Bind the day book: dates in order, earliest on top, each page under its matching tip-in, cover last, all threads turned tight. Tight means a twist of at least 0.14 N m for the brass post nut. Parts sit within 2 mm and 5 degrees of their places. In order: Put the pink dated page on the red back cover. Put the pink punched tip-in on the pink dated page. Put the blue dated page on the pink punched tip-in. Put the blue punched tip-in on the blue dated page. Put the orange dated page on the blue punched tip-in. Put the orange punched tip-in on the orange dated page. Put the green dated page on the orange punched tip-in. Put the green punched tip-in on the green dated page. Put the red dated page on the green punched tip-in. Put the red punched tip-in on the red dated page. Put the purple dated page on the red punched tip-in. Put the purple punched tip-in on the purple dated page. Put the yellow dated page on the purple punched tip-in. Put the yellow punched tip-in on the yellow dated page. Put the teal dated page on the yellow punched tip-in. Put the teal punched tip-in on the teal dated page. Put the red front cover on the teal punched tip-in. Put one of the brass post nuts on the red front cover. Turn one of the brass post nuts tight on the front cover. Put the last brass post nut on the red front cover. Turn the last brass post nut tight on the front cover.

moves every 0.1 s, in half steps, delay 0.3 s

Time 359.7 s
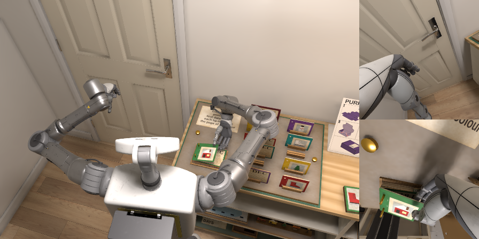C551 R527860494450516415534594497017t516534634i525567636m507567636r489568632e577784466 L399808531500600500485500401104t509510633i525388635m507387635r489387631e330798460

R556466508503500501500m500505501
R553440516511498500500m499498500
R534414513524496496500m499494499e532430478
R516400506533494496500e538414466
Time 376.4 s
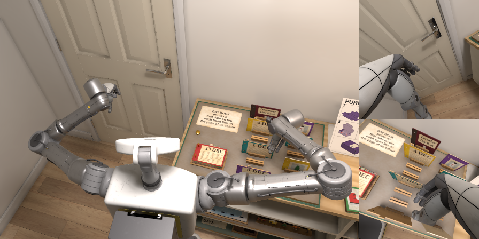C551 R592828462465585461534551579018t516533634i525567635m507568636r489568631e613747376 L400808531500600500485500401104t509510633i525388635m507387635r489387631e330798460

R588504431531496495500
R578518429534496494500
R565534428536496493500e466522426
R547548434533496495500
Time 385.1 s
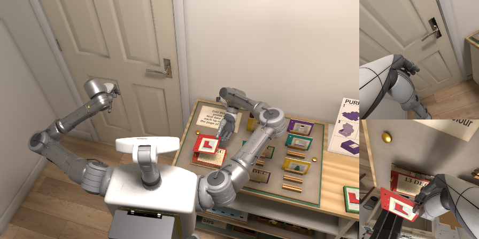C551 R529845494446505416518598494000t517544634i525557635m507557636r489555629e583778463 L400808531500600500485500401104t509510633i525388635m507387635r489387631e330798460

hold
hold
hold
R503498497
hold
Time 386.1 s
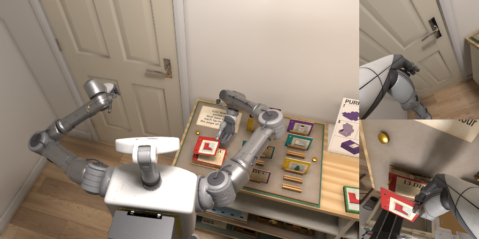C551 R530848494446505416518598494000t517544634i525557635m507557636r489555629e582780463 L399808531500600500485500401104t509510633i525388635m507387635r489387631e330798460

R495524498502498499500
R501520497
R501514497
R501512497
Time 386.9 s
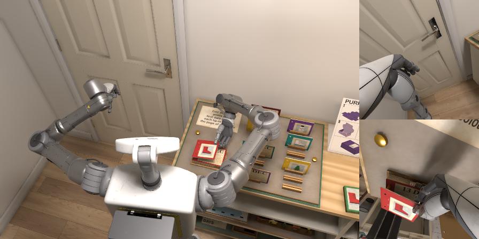C551 R528856494449507415520598496000t517544634i525557635m507557636r489555629e579784465 L399808531500600500485500401104t509510633i525388635m507387635r489387631e330798460

R498504496503500488500e491488508
R498500496504500483500
R498502494504500483500
hold
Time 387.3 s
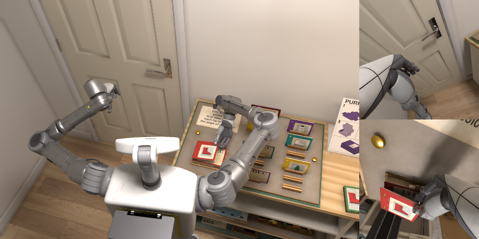C551 R528858494449509415522597497000t517544634i525557635m507557636r489555629e579785465 L399808531500600500485500401104t509510633i525388635m507387635r489387631e330798460

hold
hold
Rt498490500i500505500m500502500r500499499
Rt499492500i499505501m500504500
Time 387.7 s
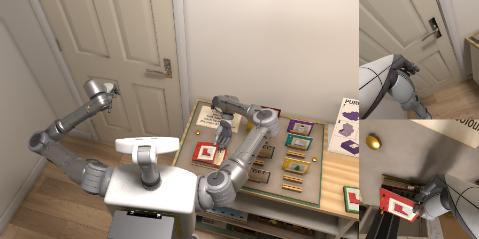C551 R527859494450515415531595499000t517544634i525557635m507557636r489555629e578782466 L399808531500600500485500401104t509510633i525388635m507387635r489387631e330798460

Rt499492499i499505500m500505500r500499499
Rt499493500i500503500m500502500
Rt500498501i501500500m500499500
Rt500501501m500497500
hold
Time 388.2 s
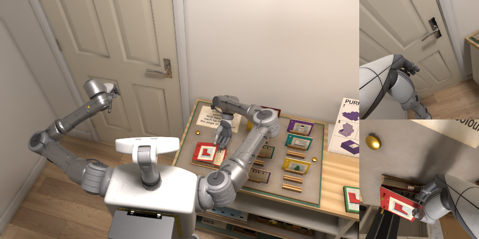C551 R527859494450515415531595499007t516537634i525560635m507560636r489555628e578782466 L399808531500600500485500401104t509510633i525388635m507387635r489387631e330798460

Rt500502500
Rt500501500
hold
hold
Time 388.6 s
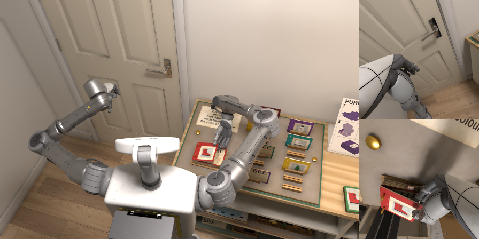C551 R527859494450515415531595499010t516534635i525561635m508560636r489554628e578782466 L399808531500600500485500401104t509510633i525388635m507387635r489387631e330798460

hold
Re501516497
Re506532493
Re510544487
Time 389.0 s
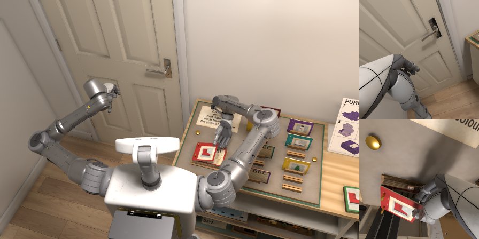C551 R527859494450515415531595499008t516536635i525561635m508559636r489554628e578782466 L399808531500600500485500401104t509510633i525388635m507387635r489387631e330798460

Re509548485
R504498500t500501500i500503500m499505499r500511503e505544487
R513498510t500498500i500506500m499508499r500513503
R526490524r500511503
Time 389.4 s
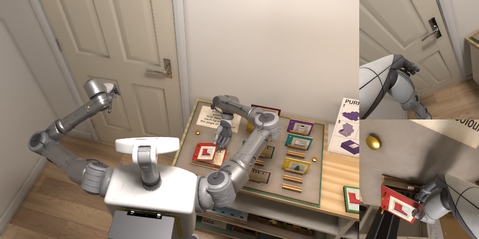C551 R527859494450515415531595499008t516536635i525561635m508559636r489554628e580787464 L399808531500600500485500401104t509510633i525388635m507387635r489387631e330798460

R539476535
R542454532506500499500
R528426510520498496500
R512404488533496495500
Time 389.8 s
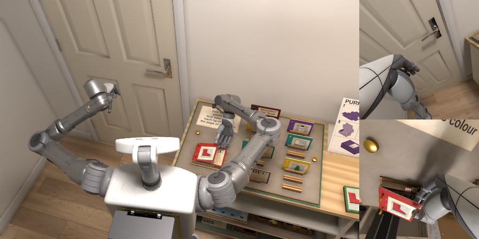C551 R530859496450515415531595499015t516535635i525566635m507566635r489566631e580792463 L399808531500600500485500401104t509510633i525388635m507387635r489387631e330798460

R504398474537494495500
R506408469538494497500
R513424466538494497500
R525440461537494495500
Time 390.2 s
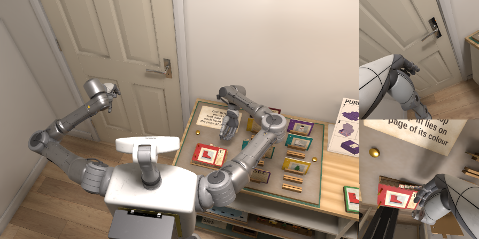C551 R536846500451527417533594511017t516534634i525567635m507567635r489567632e587782459 L400808531500600500485500401104t509510633i525388635m507387635r489387631e330798460

R535456454537494495500
R543472449538494497500
R551484443538494497500
R556492439537496495500
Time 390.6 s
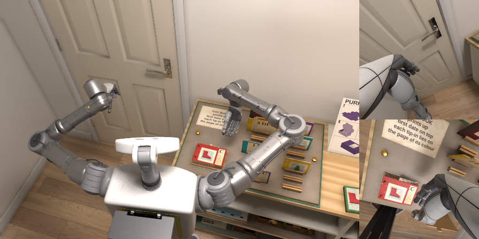C551 R539830494457551426535585538017t516534634i525567635m507567635r489567632e599769445 L399808531500600500485500401104t509510633i525388635m507387635r489387631e330798460

R556494439535496496500
R556496439535494496500
R556496439538494497500
R550496444533494496500
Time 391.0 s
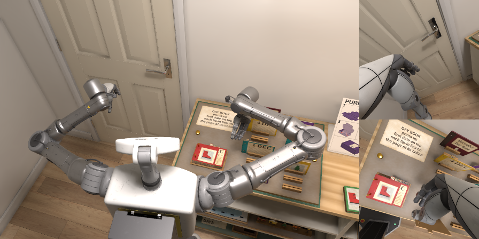C551 R548827485461569439536572559017t516534634i525567635m507567635r489567632e611762423 L400808531500600500485500401104t509510633i525388635m507387635r489387631e330798460

R534496459523496497500
R520500476514498498500
R516500487511500500500
R515500485508500499500
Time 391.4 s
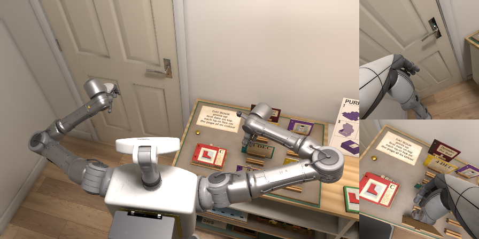C551 R561827472466585460535551579017t516534634i525567635m507567635r489567632e616755395 L400808531500600500485500401104t509510633i525388635m507387635r489387631e330798460

R516498482511500500500
R515498480511498500500
R515498480510498498500
R520498480510502498500
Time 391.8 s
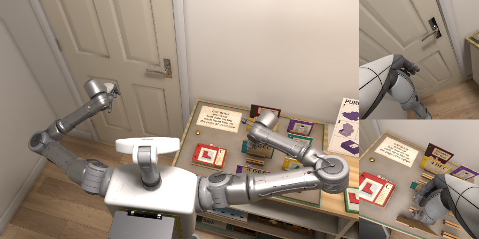C551 R565827468467589468535543583017t516534634i525567635m507567635r489567632e615751386 L400808531500600500485500401104t509510633i525388635m507387635r489387631e330798460

R522498482509504500500e479454466
R515496485508502499500e467430484
R508500488507498497500e450398506
R510498493513498494500e422352527
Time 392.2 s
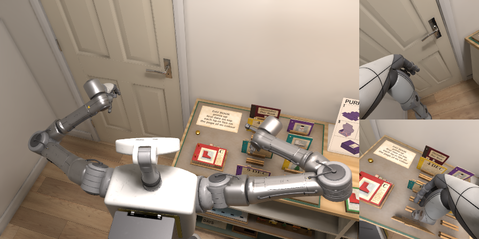C551 R568827465468591473534537586017t516534634i525567635m507567635r489567632e613747377 L400808531500600500485500401104t509510633i525388635m507387635r489387631e330798460

R507498495513496494500e392318558
R491502489508490499500e368314592
R481506482503488501500e389368585
R493502483503494501500e447448534
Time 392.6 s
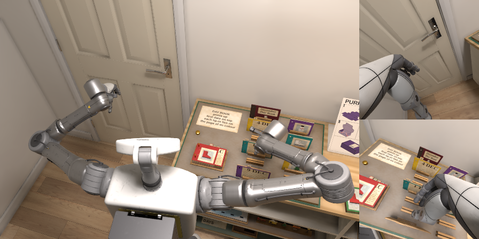C551 R574827463469593481538531587017t516534634i525567635m507567635r489567632e607736373 L400808531500600500485500401104t509510633i525388635m507387635r489387631e330798460

R513500484507498501500e491490493
R518502477510498502500e506504480
R522508466513498501500e530528448
R526516458519498498500e549556418
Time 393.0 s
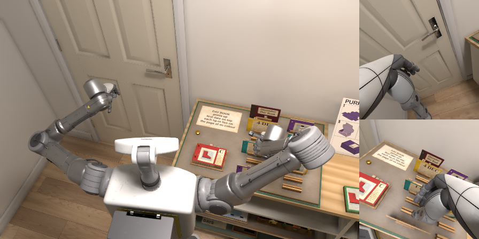C551 R572827462471594483533527590017t516534634i525567635m507567635r489567632e588710386 L399809531500600500485500401104t509510633i525388635m507387635r489387631e330798460

R527522456523498497500e552572403
R523528457521496498500e545578413
R518536462518496497500e536576428
R516540467516496497500e530572439
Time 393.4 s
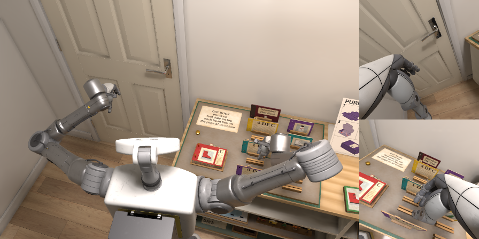C551 R577829457471595492532518593017t516534634i525567635m507567635r489567632e593715374 L400808531500600500485500401104t509510633i525388635m507387635r489387631e330798460

R513546470513498499500e525568457
R506556480506498499500e529560485
R500562489e532554512
R498552496e527540521
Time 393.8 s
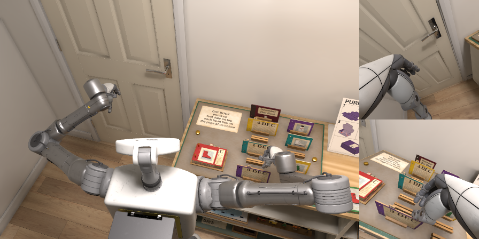C551 R581836450473596505530503595017t516534634i525567635m507567635r489567632e601731357 L400808531500600500485500401104t509510633i525388635m507387635r489387631e330798460

R500538496e517526519
R500518496
hold
hold
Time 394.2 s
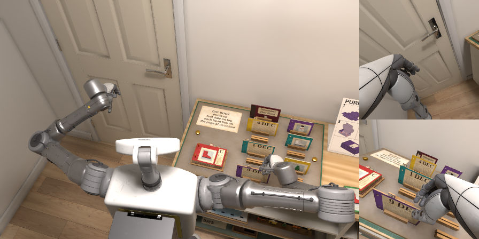C551 R582846448473596508530500596017t516534634i525567635m507567635r489567632e607742357 L400808531500600500485500401104t509510633i525388635m507387635r489387631e330798460

hold
hold
hold
R497500499
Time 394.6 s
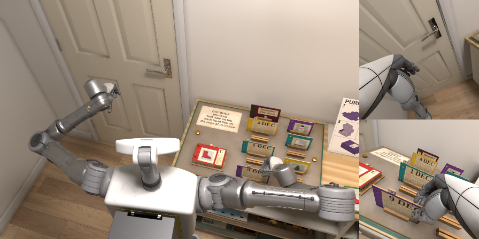C551 R582850448474596508530500596017t516534634i525567635m507567635r489567632e607744358 L400808531500600500485500401104t509510633i525388635m507387635r489387631e330798460

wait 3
Rt501504500i500498500m500498500r500497500
Rt501506500i500495500m500496500r500494500
Rt501506500m500495500
Rt501505500i499495500m500495500r500494500
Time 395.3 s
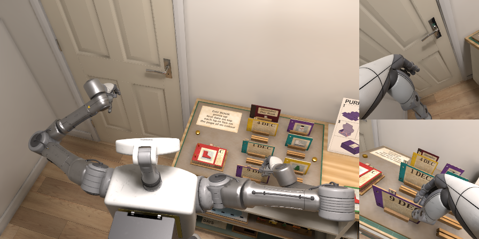C551 R581850448474596508529500596017t516534634i525567635m507567635r489567632e608744358 L400808531500600500485500401104t509510633i525388635m507387635r489387631e330798460

Rt501505500i499495500m500495500r500494500
Rt501505500i500495500m500495500r500494500
Rt500503500i500495500m500495500r500498500
Rt500503499i500499500m500500499r500498499
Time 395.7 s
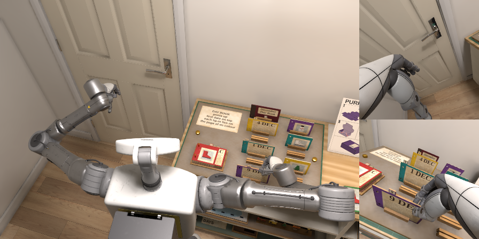C551 R581850448474596508529500596007t517540635i525563635m507563635r489562632e608744358 L400808531500600500485500401104t509510633i525388635m507387635r489387631e330798460

Rt501513495i499495497m500499498r500497499
Rt502521491i498491495m500497497r500496498
Rt503524490i498489495m499494498
Rt502522491r500495498
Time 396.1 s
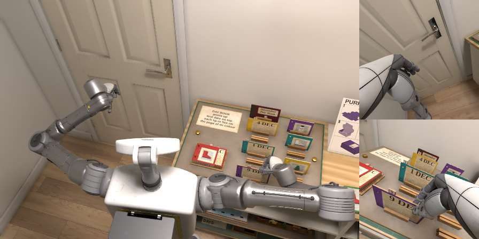C551 R582850448474596508529500596000t517541635i525558636m507558636r489558632e608744358 L400808531500600500485500401104t509510633i525388635m507387635r489387631e330798460

Rt502522491
Rt502522491
Rt502522490
Rt504522491r500504500
hold
Ri497489495m500495497r501505500
Rt504521491r500501499
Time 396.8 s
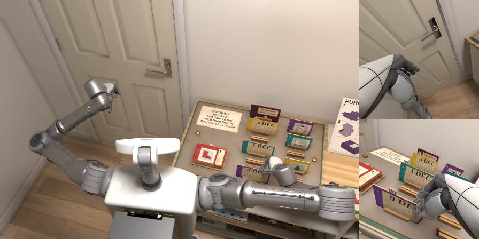C551 R581850448474596508529500596000t517544634i525558635m506558635r489558632e608744358 L400808531500600500485500401104t509510633i525388635m507387635r489387631e330798460

Rm500494497r500498499
hold
hold
hold
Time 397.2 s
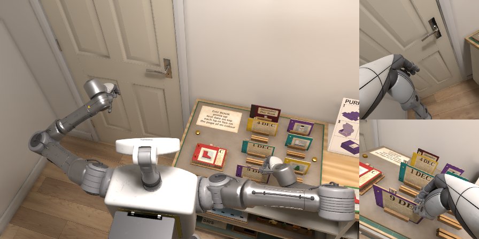C551 R581850448474596508529500596000t518544634i524558635m506559635r489562632e608744358 L400808531500600500485500401104t509510633i525388635m507387635r489387631e330798460

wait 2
R499484498
R500468500
R497456514494500501500
R493452529488502503500e491454534
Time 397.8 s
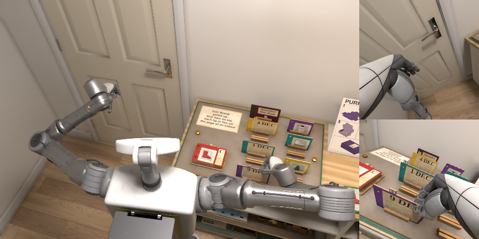C551 R581850448474596508529500596000t518544634i524558635m506559635r489560631e608744358 L400808531500600500485500401104t509510633i525388635m507387635r489387631e330798460

R486456539484502503500e493454549
R488466542484502503500
R487474545482502503500
R488478547482502503500e507496551
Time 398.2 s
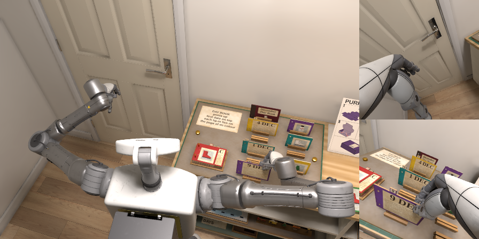C551 R581842451472596504530505595000t518545634i524559635m506559635r489560631e605736360 L400808531500600500485500401104t509510633i525388635m507387635r489387631e330798460

R487476549482504503500e521530539
R482472560477504503500
R480466570472504506500
R475468572467504510500e575730572
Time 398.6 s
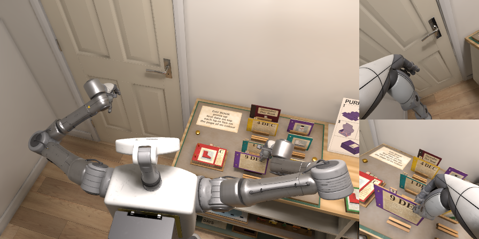C551 R579837460470595491531518593000t518545634i524559635m506559635r489560631e605731372 L400808531500600500485500401104t509510633i525388635m507387635r489387631e330798460

R466470573465502509500e546714615
R450478572462502508500
R435486567461502506500e484598664
R429490563461502506500e468560658
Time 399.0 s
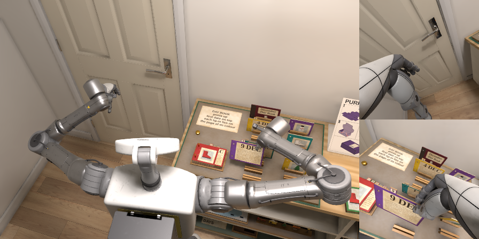C551 R575831472465590474532537587000t518545634i524559635m506558635r489560631e617760380 L400808531500600500485500401104t509510633i525388635m507387635r489387631e330798460

R428494560464504507500
R431498556464504507500
R432498554464504507500e445508624
R432498554462504508500e439482620
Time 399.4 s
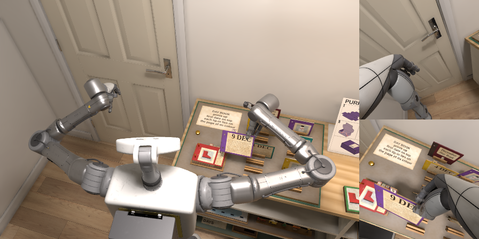C551 R563828485460577451530562572000t518545634i524559635m506558635r489560631e616784411 L400808531500600500485500401104t509510633i525388635m507387635r489387631e330798460

R432498554464504507500e434470614
R437502545464504507500e433472601
R446510530464504507500e436474584
R462522508464504507500e451478558
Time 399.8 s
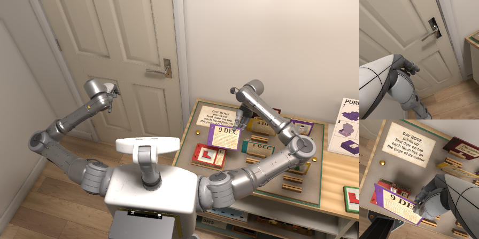C551 R550827495455561435528579555000t518545634i524559635m506558635r489560631e605786437 L400808531500600500485500401104t509510633i525388635m507387635r489387631e330798460

R480534485465504509500e465490539
R492544466465504509500e477502523
R499550457464504507500e484518513
R500556459467504505500
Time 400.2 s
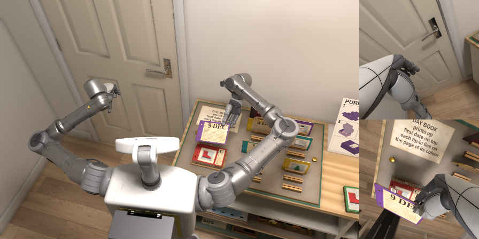C551 R537828503450536421525593527000t518545634i524559635m506558635r489560631e592780453 L399808531500600500485500401104t509510633i525388635m507387635r489387631e330798460

R499560468474502505500
R500554480485502505500
R500544491
R500526496
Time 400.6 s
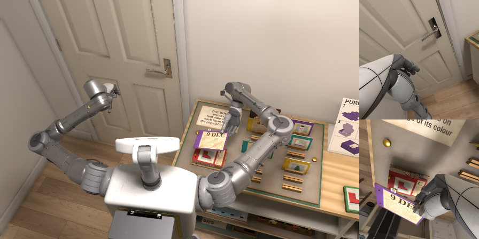C551 R536836496447514417520598504000t518545634i524559635m506558635r489560631e589783456 L400808531500600500485500401104t509510633i525388635m507387635r489387631e330798460

hold
hold
hold
hold
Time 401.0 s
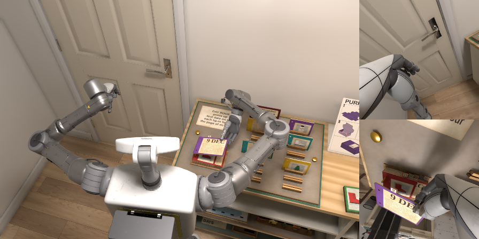C551 R535847493445505416518598494000t518545634i524559635m506558635r489560631e588790457 L400808531500600500485500401104t509510633i525388635m507387635r489387631e330798460

R493508499505498502500
R487518501511496504500
R489524500509496505500
R497522497
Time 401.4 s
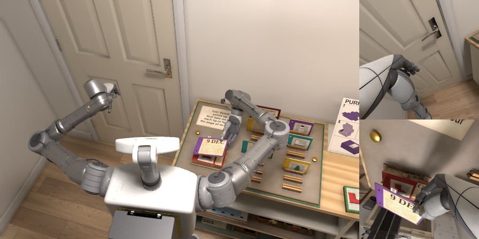C551 R535847493445505416518598494000t518545634i524559635m506558635r489560631e588790457 L399808531500600500485500401104t509510633i525388635m507387635r489387631e330798460

R500520496
R501516497502502499500
R499512498
R499510498
